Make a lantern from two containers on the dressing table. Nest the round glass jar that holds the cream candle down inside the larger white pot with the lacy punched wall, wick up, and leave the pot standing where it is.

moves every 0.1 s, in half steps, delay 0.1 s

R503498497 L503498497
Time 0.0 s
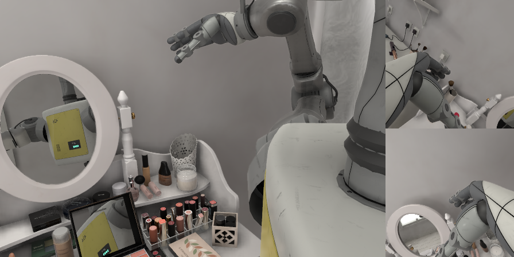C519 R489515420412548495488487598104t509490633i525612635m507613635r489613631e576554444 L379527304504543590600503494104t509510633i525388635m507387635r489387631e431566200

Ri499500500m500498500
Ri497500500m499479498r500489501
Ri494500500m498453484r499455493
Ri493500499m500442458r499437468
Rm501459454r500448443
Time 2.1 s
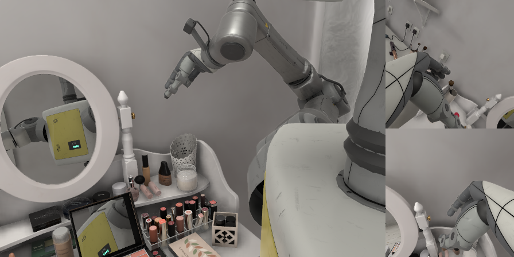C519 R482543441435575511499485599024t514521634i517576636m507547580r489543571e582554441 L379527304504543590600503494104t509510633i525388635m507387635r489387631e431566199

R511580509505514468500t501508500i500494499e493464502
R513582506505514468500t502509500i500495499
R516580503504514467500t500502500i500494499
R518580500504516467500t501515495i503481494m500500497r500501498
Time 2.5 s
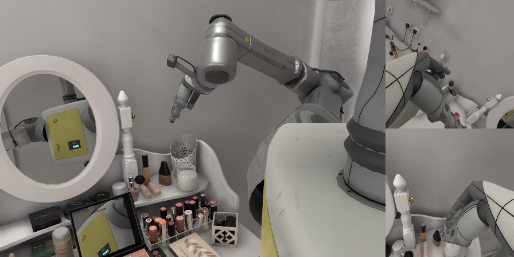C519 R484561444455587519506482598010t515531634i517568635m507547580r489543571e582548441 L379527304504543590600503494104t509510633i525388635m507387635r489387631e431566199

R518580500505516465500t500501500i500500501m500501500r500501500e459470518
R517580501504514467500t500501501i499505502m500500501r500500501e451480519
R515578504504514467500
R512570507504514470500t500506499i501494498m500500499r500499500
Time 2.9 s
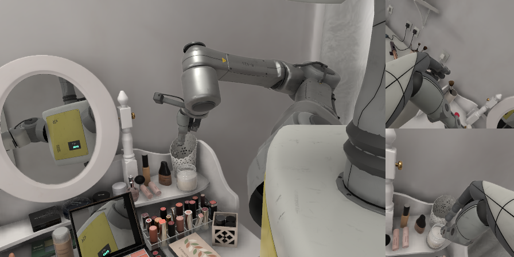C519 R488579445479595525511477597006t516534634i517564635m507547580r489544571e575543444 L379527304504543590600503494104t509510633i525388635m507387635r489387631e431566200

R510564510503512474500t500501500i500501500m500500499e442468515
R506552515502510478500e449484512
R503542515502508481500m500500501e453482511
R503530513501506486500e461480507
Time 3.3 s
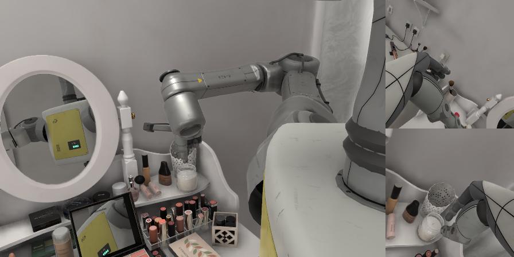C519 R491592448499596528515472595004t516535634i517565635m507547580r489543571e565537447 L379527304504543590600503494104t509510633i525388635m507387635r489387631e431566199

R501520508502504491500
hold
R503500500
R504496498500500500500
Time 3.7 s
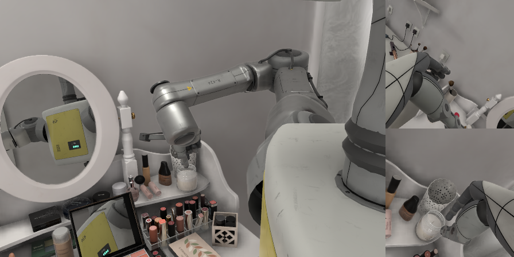C519 R491596450505596529516470594005t516535634i517566635m507547581r489543571e559534448 L379527304504543590600503494104t509510633i525388635m507387635r489387631e431566199

hold
R500500500
R498508506
R497516513
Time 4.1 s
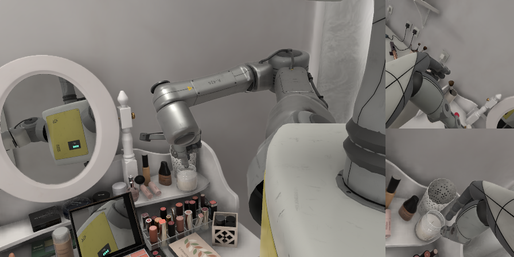C519 R491596450505596529516470594005t516535634i517566635m507547581r489543571e559534448 L379527304504543590600503494104t509510633i525388635m507387635r489387631e431566199

R498528519e493508502
R499538517e492512504
R498542512500500500500e485506506
R499536507e479494504
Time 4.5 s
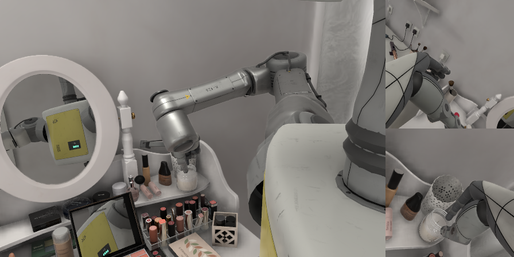C519 R490603454505596529516471594005t516535634i517566635m507547581r489543571e559535448 L379527304504543590600503494104t509510633i525388635m507387635r489387631e431566199

R500528503
R503520500
R501512498
R501506498
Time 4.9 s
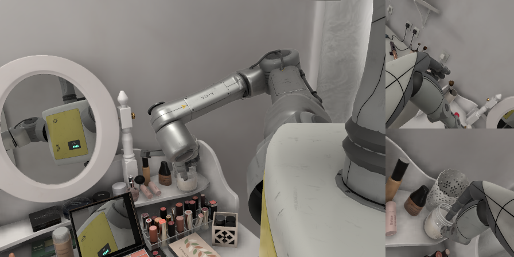C519 R490609455505596529516470594005t516535634i517566635m507547581r489543571e555534449 L379527304504543590600503494104t509510633i525388635m507387635r489387631e431566199

R503502497
hold
hold
hold
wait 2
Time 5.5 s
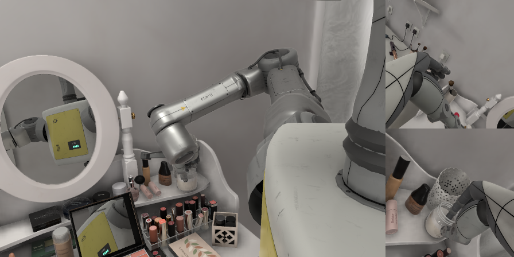C519 R490610455505596529516471594005t516535634i517566635m507547581r489543571e554534449 L379527304504543590600503494104t509510633i525388635m507387635r489387631e431566199

R504494498
hold
hold
R503498497
hold
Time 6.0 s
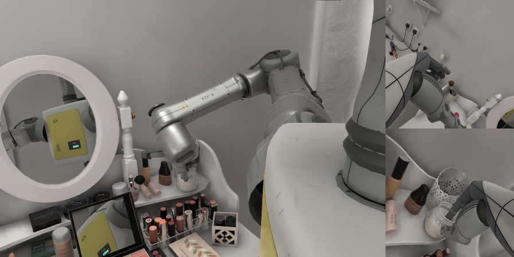C519 R490610455505596529516471594005t516535634i517566635m507547581r489543571e555534449 L379527304504543590600503494104t509510633i525388635m507387635r489387631e431566199

hold
R501498498
R500500500t500501500i500498500
Rt500504500i500495500
hold
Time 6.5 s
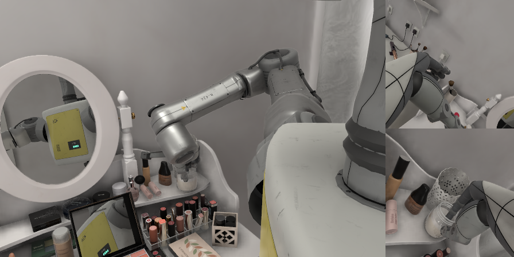C519 R490610455505596529516471594005t516535634i517566635m507547581r489543571e554534449 L379527304504543590600503494104t509510633i525388635m507387635r489387631e431566199

Rt501504500i501495500
Rt501504500i501495500
Ri501495500
Rt500502500
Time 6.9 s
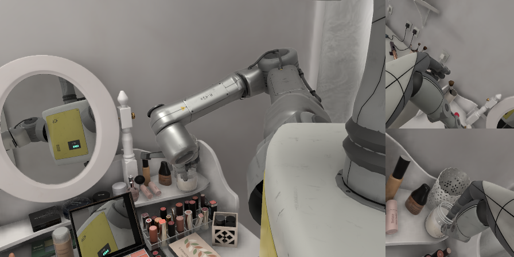C519 R490610455505596529516471594000t517539634i518559636m507547581r489543571e554534449 L379527304504543590600503494104t509510633i525388635m507387635r489387631e431566199

Rt501512496i502487495m500500498r500501499
Rt502524490i504475488m500500496r500500497
Rt504532484i506469482r500500497
Rt504531485m500500497r500500497
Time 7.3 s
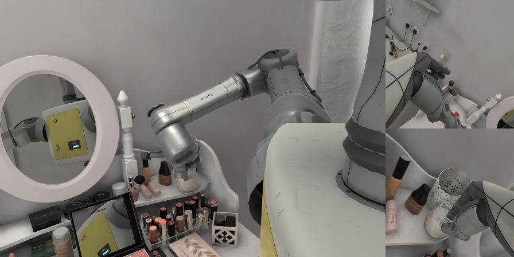C519 R490610455505596529516471594000t517542634i518556635m507547578r489544570e554534449 L379527304504543590600503494104t509510633i525388635m507387635r489387631e431566199

R501494496500500500500t504530485i506469482m500500497r500500497
R502486494t503530486m500500497r500500497
R503474490t503530486m500500497r500500497
R504460485t503530486m500500497r500501497 L503498497
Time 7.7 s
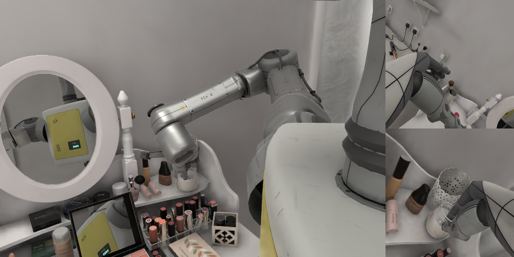C519 R489609454505596528515471594000t517543633i518556635m507547574r489543566e555534449 L379527304504543590600503494104t509510633i525388635m507387635r489387631e431566199

R503438484500502500500t503530485m500500497r500501497
R501422486t503529485m500500497r500501497
R502412491500504500500t503529486m500500497r500501498e505484494
R500406500502506501500t503529486m500501497r500501499e500448490
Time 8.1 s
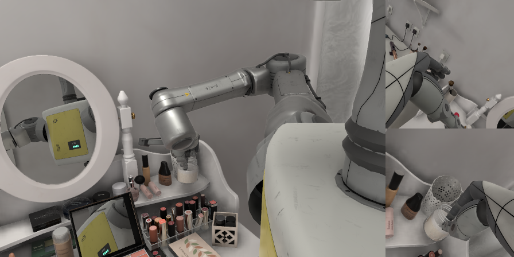C519 R490598452505596528516472595000t518544633i518556635m507547571r489545562e559537449 L379527304504543590600503494104t509510633i525388635m507387635r489387631e431566199

R497408516503506500500t503529486r500502499e502444488
R494422536501504498500t503529486e508468491
R492450563501506498500t503529486e510500498
R490476582t503529486e507526503
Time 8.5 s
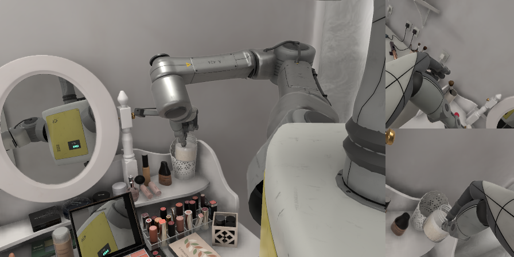C519 R489581455506596527520472594000t518544633i518556635m507548568r489547560e562529447 L379527304504543590600503494104t509510633i525388635m507387635r489387631e431566199

R491496581t503529486e508538506
R491508565t503529486e505536507
R496512543503500503500t503529486e497522503
R498510524t503529486
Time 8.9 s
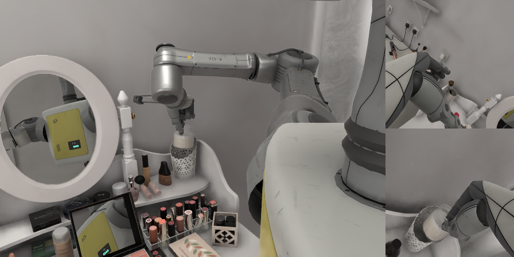C519 R487580471508596527522472594000t518544633i518556635m507548568r489547560e564535447 L379527304504543590600503494104t509510633i525388635m507387635r489387631e431566199

R500504510t503529486
Rt503529486
Rt502529486
Rt502529486
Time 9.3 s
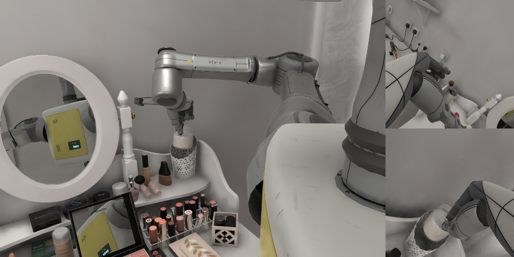C519 R486582475507596527522472593000t518544633i518556635m507548568r489547560e564537447 L379527304504543590600503494104t509510633i525388635m507387635r489387631e431566199

R503498497503500500500t502529486
R501510498505500497500t502529486
R500524497509500492500t502529486
R497540495514500489500t502529486e462490508
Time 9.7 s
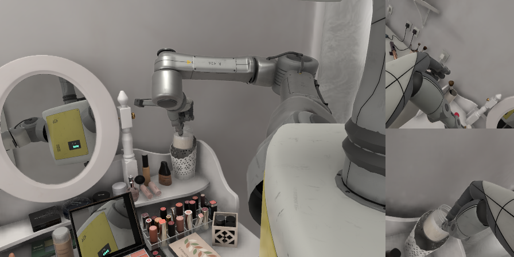C519 R486583475508595529522470593000t518544633i518556635m507548568r489547560e564536447 L379527304504543590600503494104t509510633i525388635m507387635r489387631e431566199

R497550495513500487500t502529486i507468482e457490509
R498550499501500496500t502529486
R503548505489500504500t502529486
R506542505485500506500t502528486
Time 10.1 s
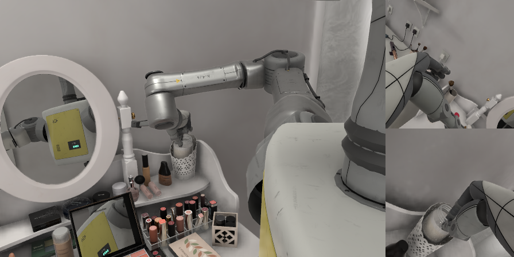C519 R486592476514592535519462591000t518544633i518556635m507548568r489547560e557535449 L379527304504543590600503494104t509510633i525388635m507387635r489387631e431566199

R506534505485500506500t502528486
R505526504486500504500t502528486
R502520504488500506500t502528486
R502514501492500504500t502529486
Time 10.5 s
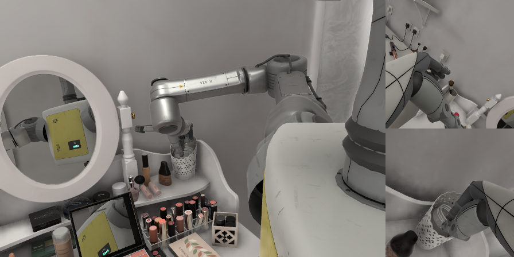C519 R486602477511596524521474594000t517544633i518556635m507548568r489547560e560538449 L379527304504543590600503494104t509510633i525388635m507387635r489387631e431566199

R503508500495498503500t502528486
R504504498496498502500t502528486
Rt502528486
R503500497t502528487
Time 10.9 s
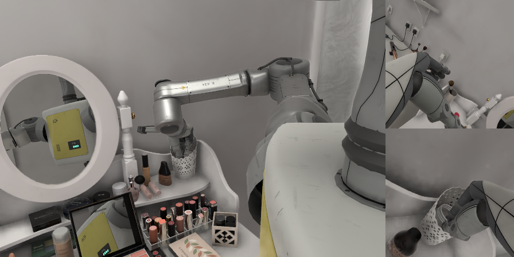C519 R486605477509598519520480596000t518544633i518556635m507548568r489547560e561539448 L379527304504543590600503494104t509510633i525388635m507387635r489387631e431566199

Rt502528487
Rt502528487
Rt502528486
R501500498500502500500t501520491i505476488
R503500500t500506498i501493497
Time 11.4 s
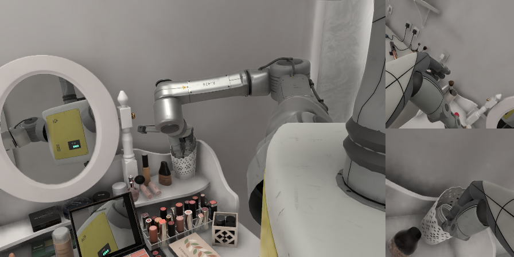C519 R486605477509598518521480596000t518544633i518556635m507548568r489547560e561539448 L379527304504543590600503494104t509510633i525388635m507387635r489387631e431566199

R503500500500500500500t500499500i500501500
R503498500
R503492500t500499500i500501500
R503484500t500499500
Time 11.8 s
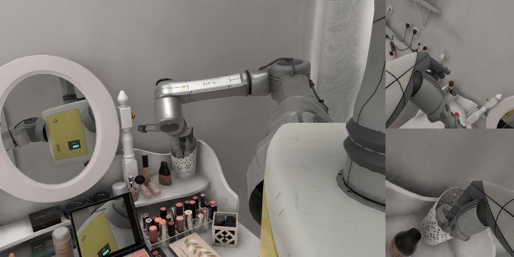C519 R486605477508598518521481596000t517543633i518558635m507548568r489547560e562540448 L379527304504543590600503494104t509510633i525388635m507387635r489387631e431566199

R504474498t500498500i500502500
R502460494506500499500t500499499
R501448493508500499500t500498500i500504500m500500502r500499503
R500438490510500500500t499494500i499507500m500497505r500498506
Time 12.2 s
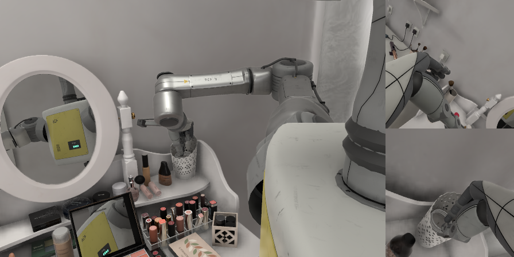C519 R486599477509598520521479595000t517540633i518559635m507548568r489547560e563540448 L379527304504543590600503494104t509510633i525388635m507387635r489387631e431566199

R500432487510502500500t498491501i498510500m500500506r500497507
R499428486512502502500t498489501i498511500m500498506r500498507
R498430483513500500500i499508500m500500507r500499505
R498438483511500499500
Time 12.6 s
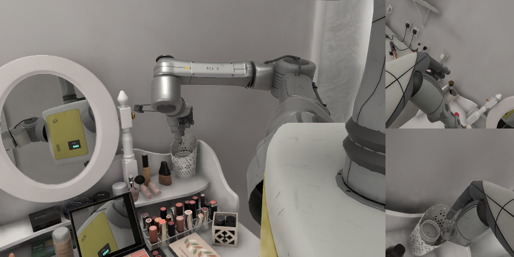C519 R486585475508596527522472593013t515530634i516571635m507547575r489543569e563539448 L379527304504543590600503494104t509510633i525388635m507387635r489387631e431566199

R498446483508500499500
R499458486507500501500m500501502r500500501e486476499
R499472489e488476498
R501486493503502500500e490482500
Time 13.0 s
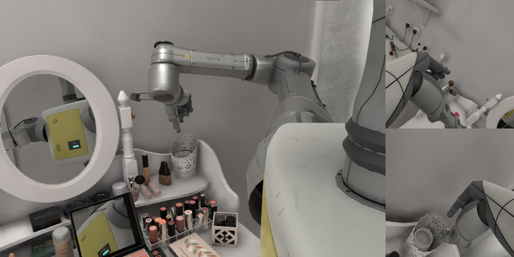C519 R485575473508594533522466592017t515527634i516574635m507547580r489543571e562536448 L379527304504543590600503494104t509510633i525388635m507387635r489387631e431566199

Re494490501
hold
hold
R503496497
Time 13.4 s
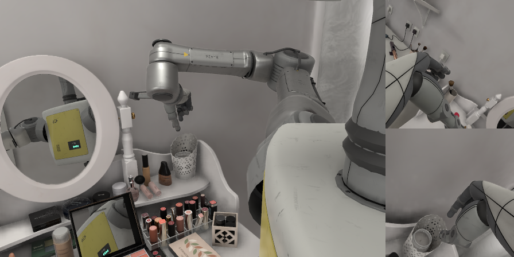C519 R485574472508594533522466591017t515527634i516574635m507547580r489543571e561534448 L379527304504543590600503494104t509510633i525388635m507387635r489387631e431566199

hold
hold
hold
hold
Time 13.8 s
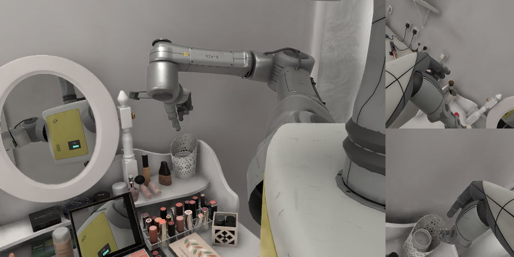C519 R485574472508594533522466591017t515527634i516574635m507547580r489543571e561534448 L379527304504543590600503494104t509510633i525388635m507387635r489387631e431566199

hold
hold
hold
hold
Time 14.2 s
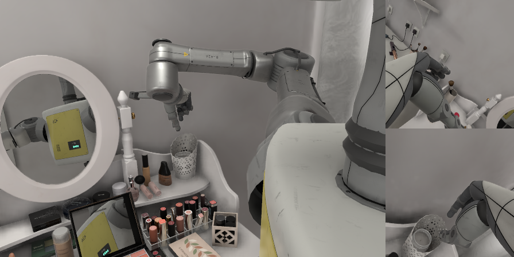C519 R485574472508594533522466591017t515527634i516574635m507547580r489543571e561534448 L379527304504543590600503494104t509510633i525388635m507387635r489387631e431566199

done
